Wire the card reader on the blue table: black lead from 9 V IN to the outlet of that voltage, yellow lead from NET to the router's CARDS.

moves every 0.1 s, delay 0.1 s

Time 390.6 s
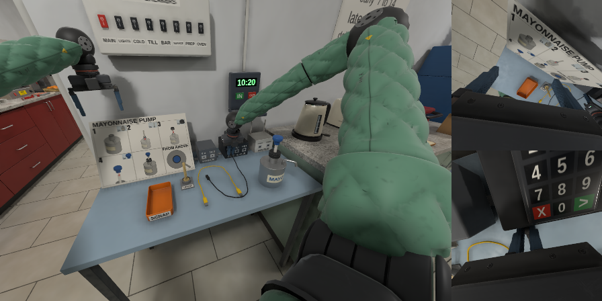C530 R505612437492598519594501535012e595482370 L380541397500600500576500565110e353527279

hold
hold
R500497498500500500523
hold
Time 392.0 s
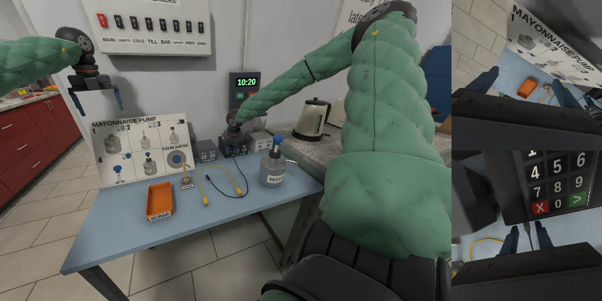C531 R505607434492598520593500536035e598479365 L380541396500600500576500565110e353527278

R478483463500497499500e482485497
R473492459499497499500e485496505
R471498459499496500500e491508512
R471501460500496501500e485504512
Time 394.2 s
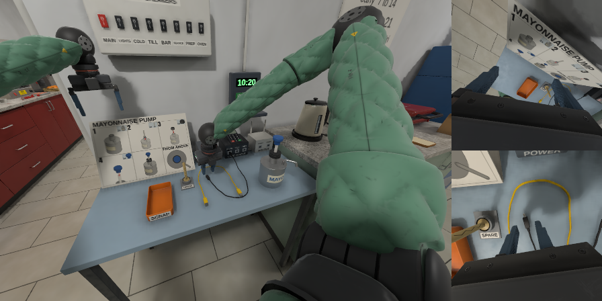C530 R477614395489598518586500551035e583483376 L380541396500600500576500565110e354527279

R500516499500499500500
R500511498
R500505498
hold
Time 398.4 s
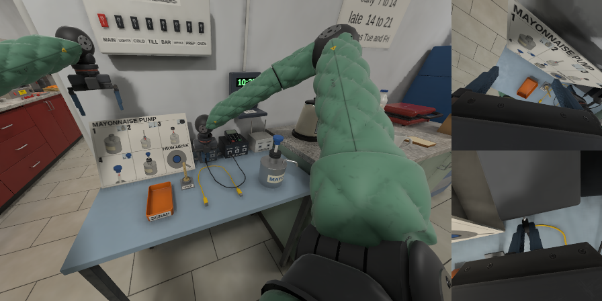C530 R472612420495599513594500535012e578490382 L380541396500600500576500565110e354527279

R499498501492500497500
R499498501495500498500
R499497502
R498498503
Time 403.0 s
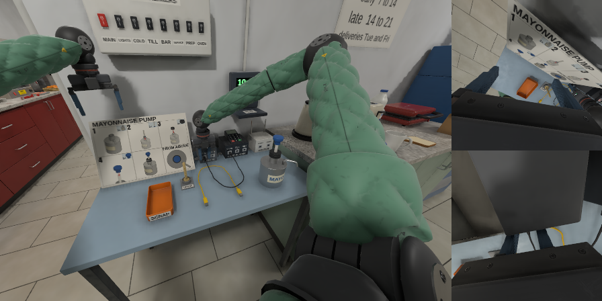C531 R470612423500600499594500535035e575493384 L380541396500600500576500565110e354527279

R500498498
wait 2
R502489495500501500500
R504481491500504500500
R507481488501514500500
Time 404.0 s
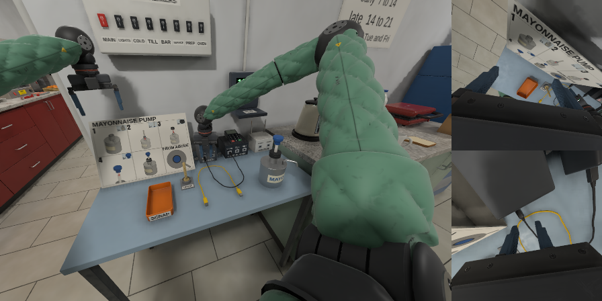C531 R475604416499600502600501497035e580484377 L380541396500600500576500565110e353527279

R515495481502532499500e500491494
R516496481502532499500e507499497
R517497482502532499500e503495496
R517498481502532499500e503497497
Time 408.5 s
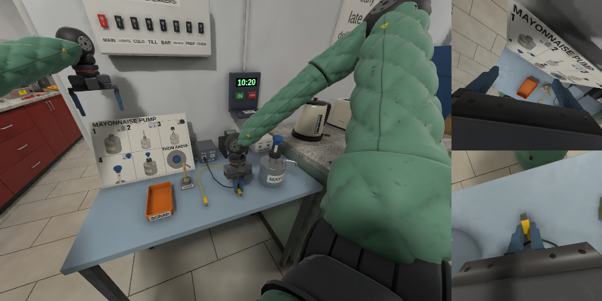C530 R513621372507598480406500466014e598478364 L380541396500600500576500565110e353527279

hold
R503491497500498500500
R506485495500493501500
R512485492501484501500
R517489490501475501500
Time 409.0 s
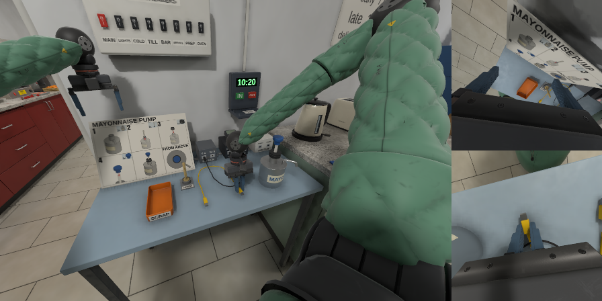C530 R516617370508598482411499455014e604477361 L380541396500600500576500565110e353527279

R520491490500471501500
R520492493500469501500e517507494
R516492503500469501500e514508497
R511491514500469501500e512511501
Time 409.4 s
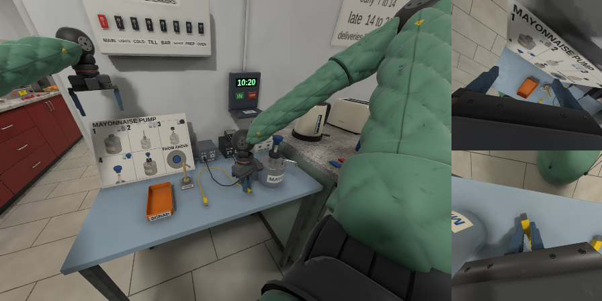C530 R523614368513598486436498424014e613479356 L380541396500600500576500565110e353527279

R505489528499470501500e508514506
R501487541499470501500e503516511
R502488549499471501500e502517513
R506490551500472500500
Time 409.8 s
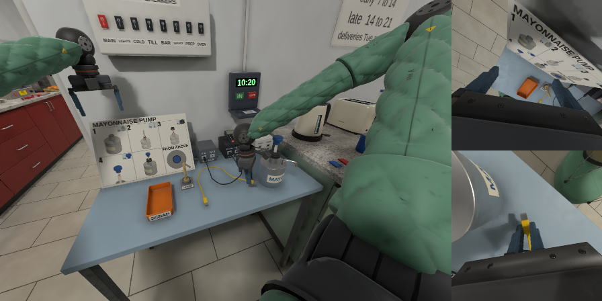C530 R525610382516598491476495403014e617484357 L380541397500600500576500565110e353527279

R513492551500473499500
R519494549500472498500
R524498544500471498500
R525501538501470498500
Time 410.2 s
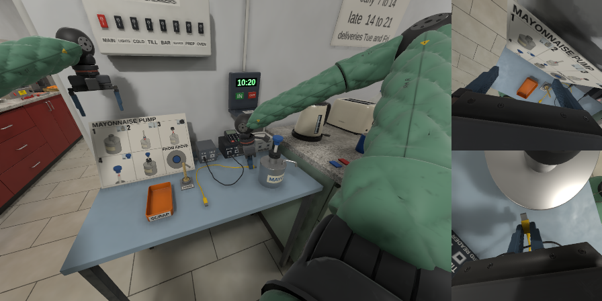C530 R533608407520598498522494403014e621491358 L380542396500600500576500565110e353527279

R521501532502469499500e507513503
R514501526502469500500
R507501522502468500500
R502501519502469500500
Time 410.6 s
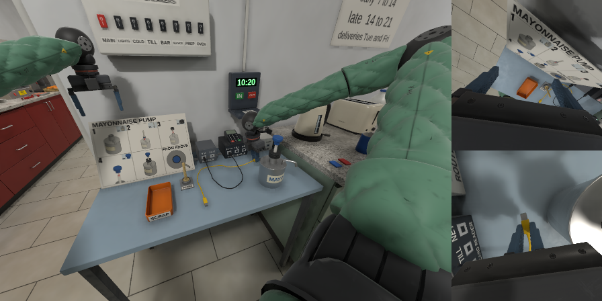C530 R539609419519598509564495423014e626496357 L380541396500600500576500565110e353527279

R498500519501468501500
R495500517501469501500
R493501515501469501500e503517508
R492500515501468501500e503518508
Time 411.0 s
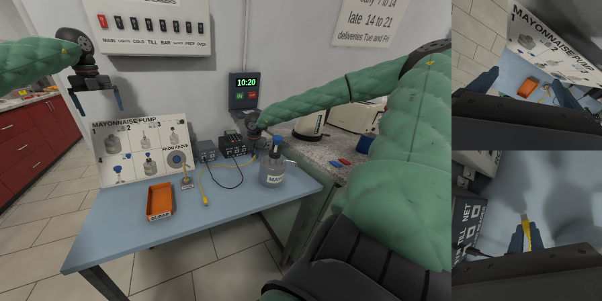C531 R537611427511598518592497461014e629502358 L380541396500600500576500565110e353527279

R491499514501469502500e504521508
R490500514501468502500
R490499513501469501500
R491500512500470501500
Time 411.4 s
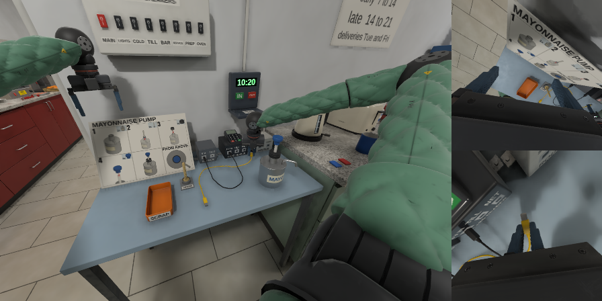C530 R533611434500598521600499507014e632509359 L380541396500600500576500565110e353527279

R492500509500475501500
R494500507500481501500
R495500508500489501500
R495501510
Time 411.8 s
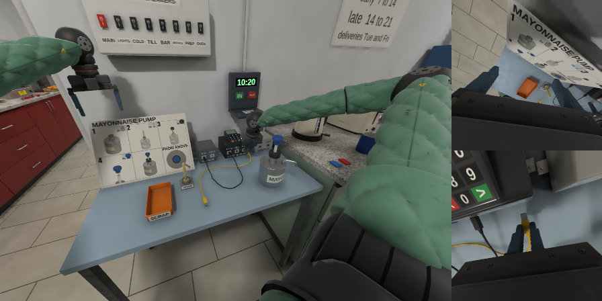C531 R530612438493598519594500534014e634516361 L380541396500600500576500565110e353527279

R497500506
hold
hold
R501497498
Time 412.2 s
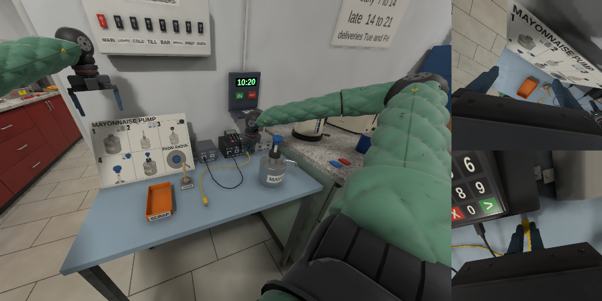C531 R529613440492598519594501535014e633517362 L380541396500600500576500565110e353527279

hold
hold
hold
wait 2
R500498501
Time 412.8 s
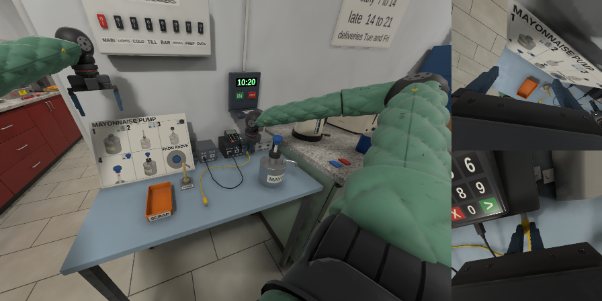C531 R529613441492598519594501535014e633517362 L380541396500600500576500565110e353527279

R500498504
R499498505
R499497504
hold
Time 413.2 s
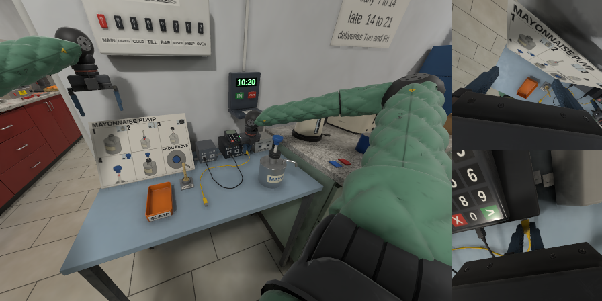C530 R528613443492598519594501535014e632518364 L380541396500600500576500565110e353527279

R500498500501500500500
hold
hold
R499498502
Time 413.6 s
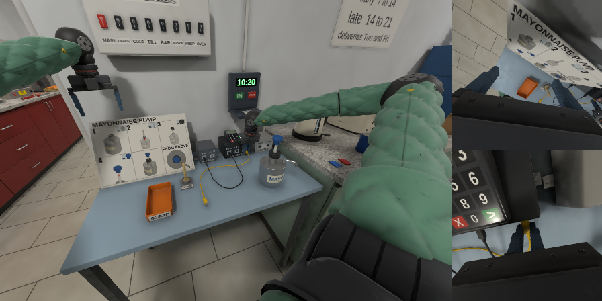C530 R528613443492598519594500535014e632518364 L380541396500600500576500565110e353527279

R498498505
R498498506
R498498507
R498498505
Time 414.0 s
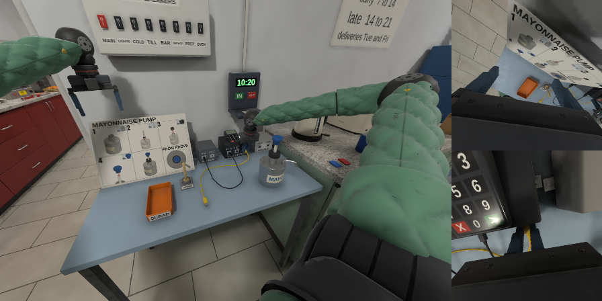C530 R528613445493598518594500535014e630518366 L379541396500600500576500565110e353527279

hold
hold
R500498501
R501498498
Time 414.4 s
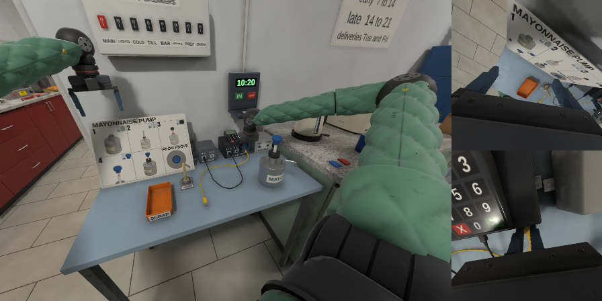C530 R527613445493598518594500535014e630518366 L379541397500600500576500565110e353527280

hold
hold
hold
R500498498501500500520
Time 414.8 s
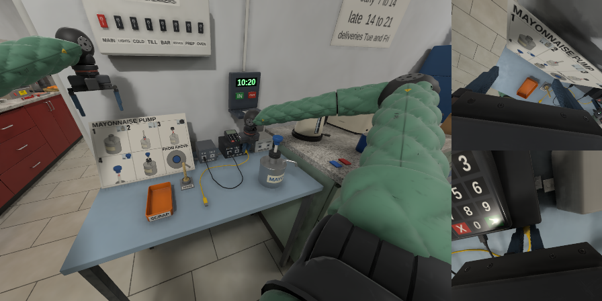C531 R528613445493598519594500535014e631518365 L380541396500600500576500565110e353527279

hold
hold
R501497498
hold
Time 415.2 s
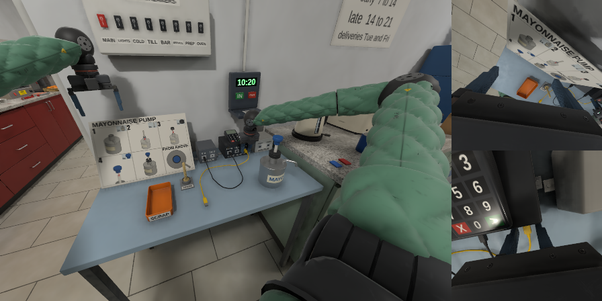C531 R528613445493598520594500535034e631518364 L380541396500600500576500565110e353527279

hold
hold
hold
R501488494500501500500
R500479490500504500500
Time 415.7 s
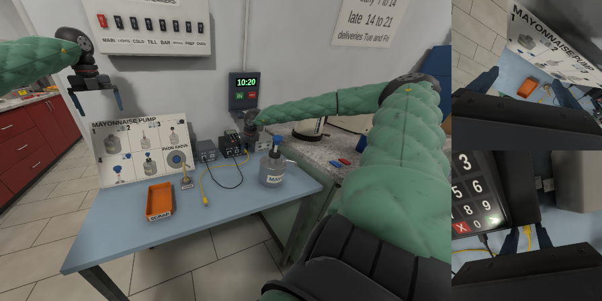C531 R528611444493598520594500534034e631517364 L380541396500600500576500565110e353527279

R497475484501514501500
R494478479501524501500
R492480476501530500500
R490483474501532500500
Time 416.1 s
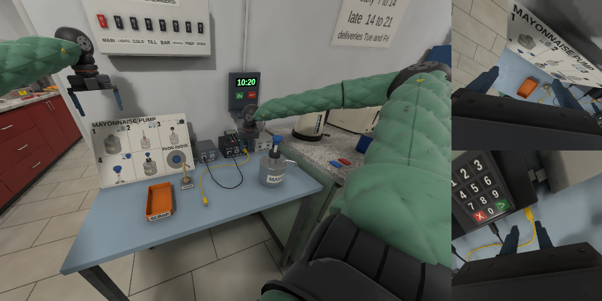C530 R525602436499597523600501504034e629507361 L379541396500600500576500565110e353527279

R488486472502532500500
R487488470502532500500e470468506
R485490469501532500500
R484492469501532499500
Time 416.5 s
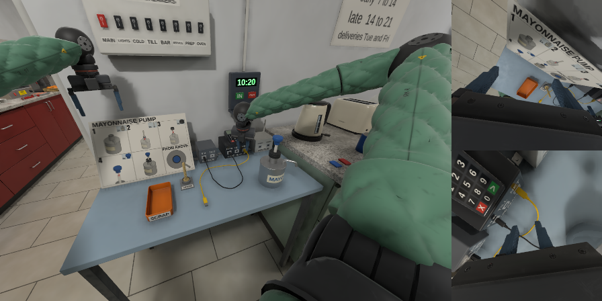C530 R520598425510597523591501458034e620493361 L380541396500600500576500565110e353527279

R483495467501533499500
R482497467501532499500
R482498466501532499500
R481499466501532499500
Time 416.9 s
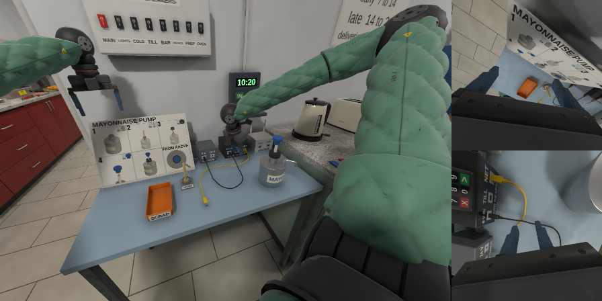C530 R513597411522596518561501421034e605482363 L380541396500600500576500565110e353527279

R480500465500533499500
R480500465500532499500
R480501465500532499500e466495513
R479501465500533499500e473505517
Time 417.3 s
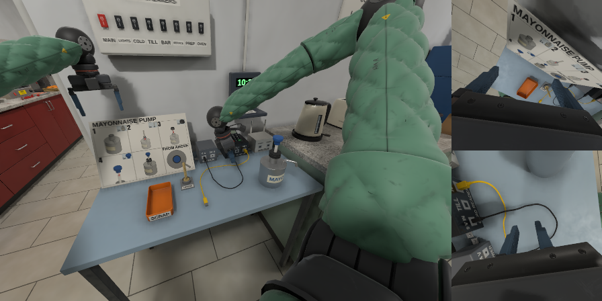C530 R503598394530595504511501401034e590474366 L380541396500600500576500565110e354527279

R480503465500533499500e480514521
R480503465499532499500e482515520
R479504466499532499500e479510516
R478503466499532499500e484515518
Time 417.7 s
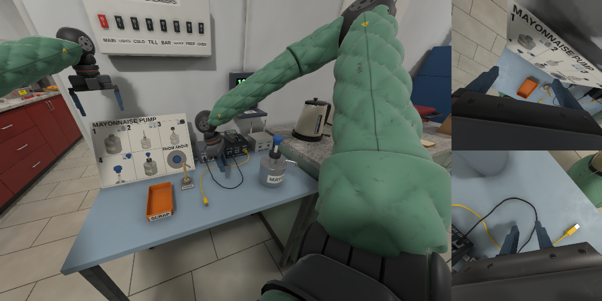C531 R495600382531595491469501405034e583478371 L380541396500600500576500565110e353527279

R478504466499533499500e485514516
R480505468499532500500e483508511
R479506469499532500500e489516515
R480506471498531500500e491517515
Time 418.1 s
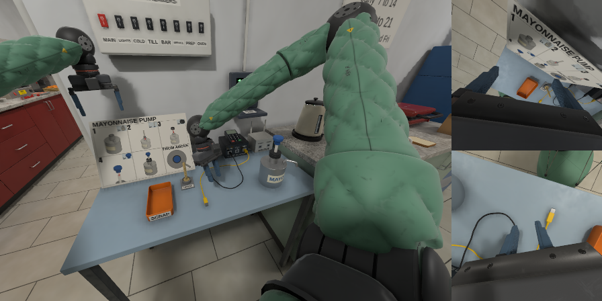C530 R485603366523594475424500435034e580482376 L380541396500600500576500565110e354527279

R483508475498530500500e488509509
R485509479499527500500e486503506
R489510485499517500500e486505507
R494511490499508500500
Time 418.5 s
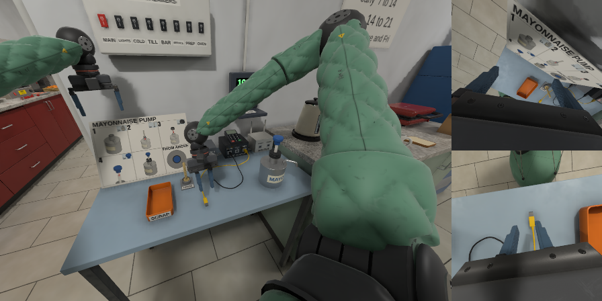C530 R480607359514593467408500461034e576483378 L380541396500600500576500565110e354527279

R498507496
hold
hold
R500498498
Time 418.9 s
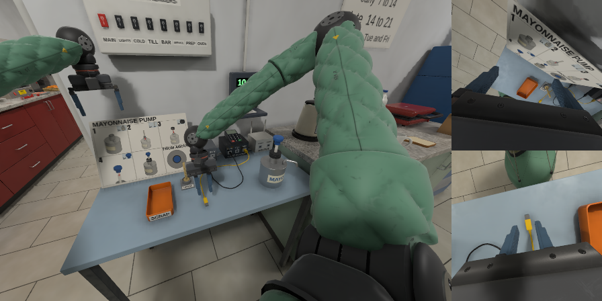C531 R479609358513593466407500463034e575483378 L380541396500600500576500565110e354527279

hold
hold
hold
hold
hold
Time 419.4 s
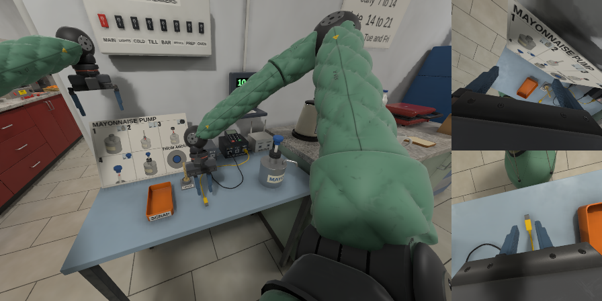C530 R479609358513593466407500463034e575483378 L380541396500600500576500565110e354527279

R500507499500501500500
R499515500500502500500
R499520500500502500500e492521516
R499519499e498530519
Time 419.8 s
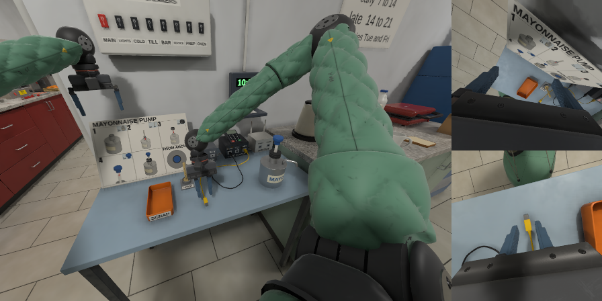C530 R479615359513593466406500465034e573487381 L380541396500600500576500565110e354527279

R500516499e496523515
R500511499e492513509
R500505498e492507506
hold
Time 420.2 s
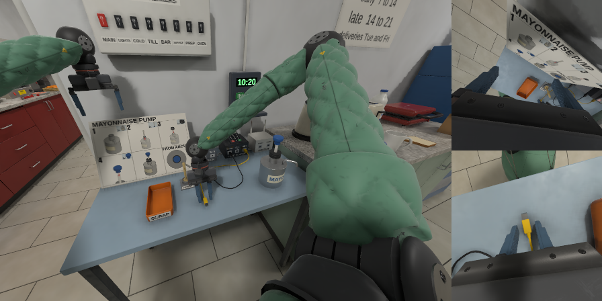C531 R479621358512593466406500465034e572492384 L380541396500600500576500565110e354527279

hold
R500499499501500500466
hold
hold
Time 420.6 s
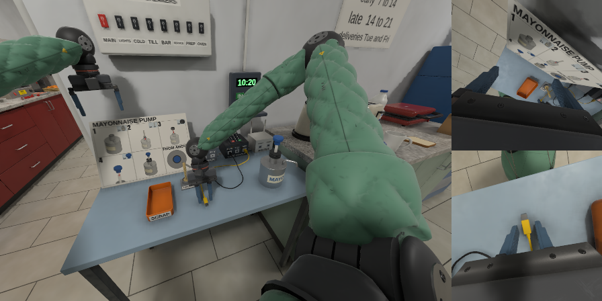C530 R479621358512593467406500465016e572492384 L380541396500600500576500565110e354527279

hold
hold
hold
R505490498500499500500
R513482497500496500500
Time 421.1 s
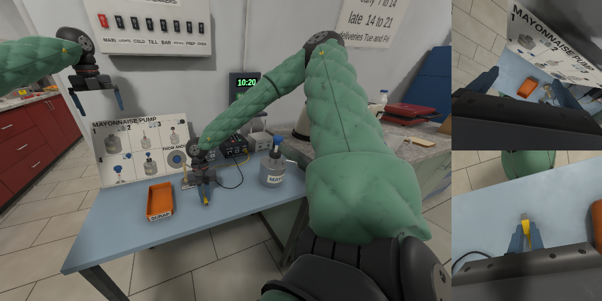C531 R480619358513593467407500464014e574491384 L380542396500600500576500565110e354527279

R526479494500488500500
R539480492500481500500
R548481492500476500500
R551481494500474499500e545513488
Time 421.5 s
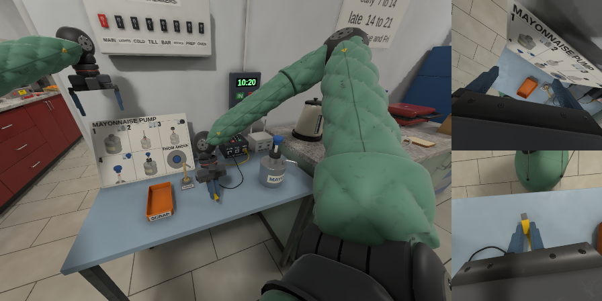C530 R494612356519594471418499443014e590492378 L380541396500600500576500565110e354527279

R549481499500473499500e544514486
R546479504500472499500e543514484
R540478509501473499500
R535477513501473499500
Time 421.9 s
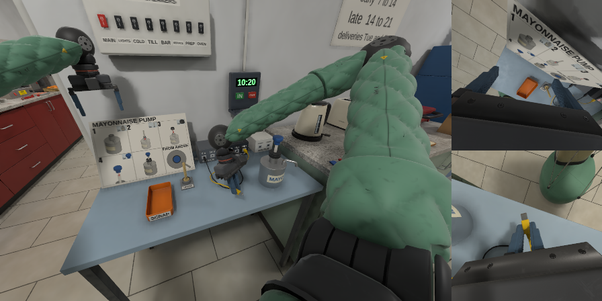C530 R513603358529594481447499415014e612499370 L380541396500600500576500565110e353527279

R530475518500472499500
R525474521500473499500
R520474525501473499500
R516472529501472499500
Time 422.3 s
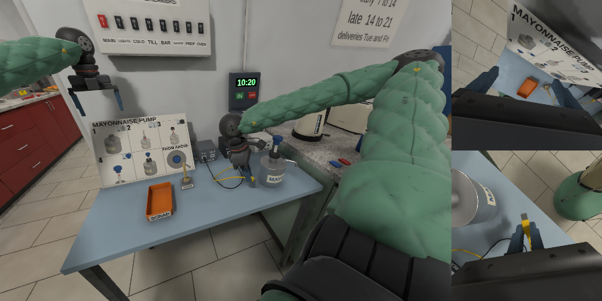C530 R525592369534594496490500401014e627506363 L380541396500600500576500565110e353527279

R514472531501473499500
R514473532501473499500e511500489
R515475535501473499500e510492486
R515476538501473499500e511497487
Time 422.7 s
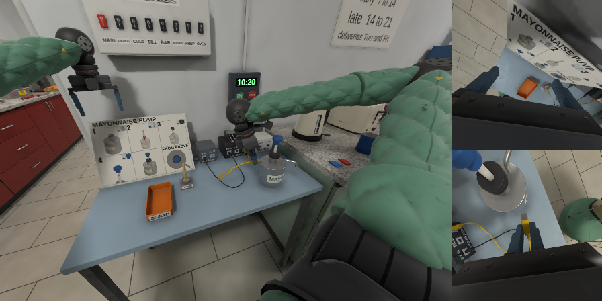C530 R530583382534594509525500403014e634509357 L380541396500600500576500565110e353527279

R516479540501473499500e508491485
R517482543501473500500e510493484
R517484544501473500500
R518487546500472500500
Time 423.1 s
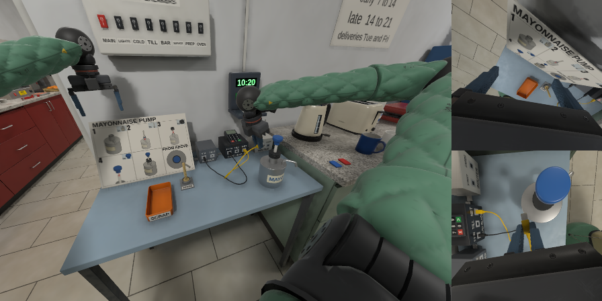C530 R537576400528594521561500421014e641509350 L380541396500600500576500565110e353527279

R519490548501473500500
R520493549501473500500
R521499548501473499500
R522504546501474500500
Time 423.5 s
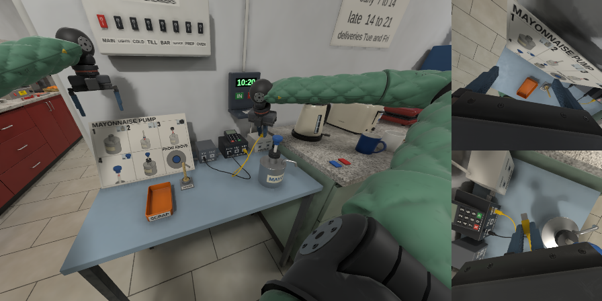C530 R545574421517594530587500451014e647514345 L379541396500600500576500565110e353527279

R523511544501474500500
R524518540501474500500
R525527533501476500500
R526533528501477500500
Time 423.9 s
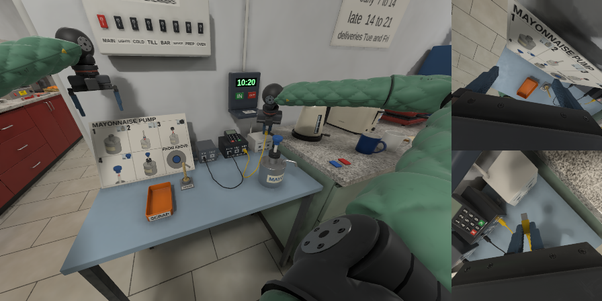C530 R555582439504594534599500487014e651515340 L379541396500600500576500565110e353527279

R525537523501478500500
R524540520501479500500
R522541517501481500500
R519538515501482500500
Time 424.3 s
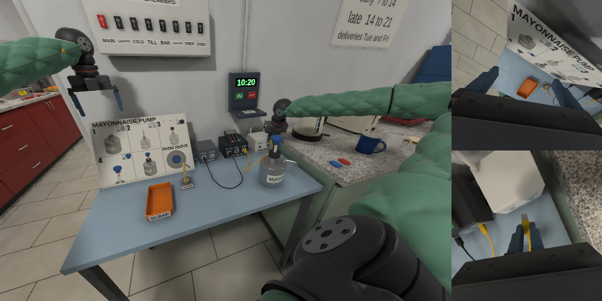C530 R565600448493594535598500518014e652517339 L379541396500600500576500565110e353527279

R514531513501485500500
R509522511500489500500
R504514510500494500500
R500508509
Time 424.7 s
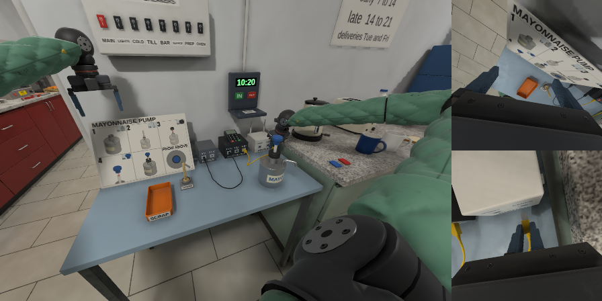C530 R569611454487593533594501535014e652521341 L379541396500600500576500565110e352527279

R499503505
R500499501
hold
hold
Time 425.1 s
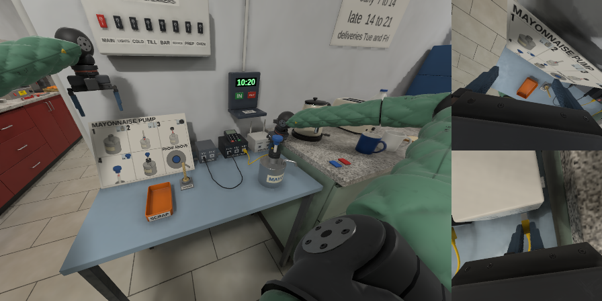C531 R568613455487593533594501535014e652523342 L379541396500600500576500565110e352527279

hold
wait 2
R499497502
R498496505
R498497505
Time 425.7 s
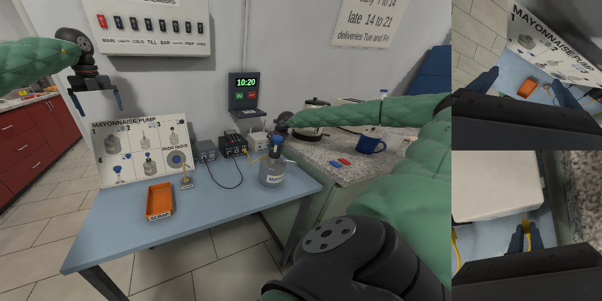C530 R568613456487593533594501535014e651524343 L379541396500600500576500565110e352527279

R498498504
hold
hold
hold
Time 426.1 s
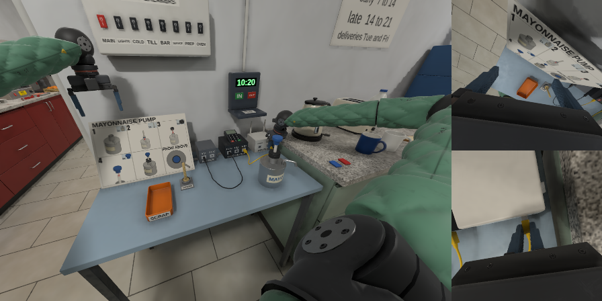C530 R568612458487593533594501535014e651525344 L379541396500600500576500565110e352527279

R499498502
R498498505
R497498507
R497498508
